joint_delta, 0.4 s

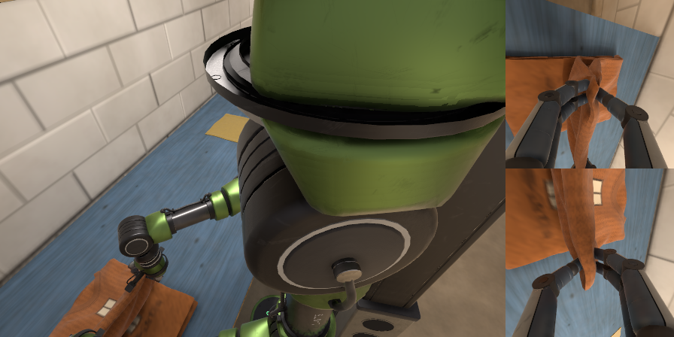R joints -39 16 76 6 -97 49, 515 73 974, 52 -9 -85, 84 -15 53, 4, tips 0 -12 146, 12 10 147, -12 9 147. L joints 17 -10 93 64 -29 110, 551 283 974, 52 -9 -85, 84 -14 53, 3, tips 0 13 146, 12 -7 147, -12 -7 147. Torso joints 836. Base. Camera 98 365 1725, 17 -73 -67, -98 -21 -2

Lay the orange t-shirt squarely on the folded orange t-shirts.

R477476488503532515496t500521490i500484493m500483492 L524477476575495405497t500479490i500518492m500516492 B500500500
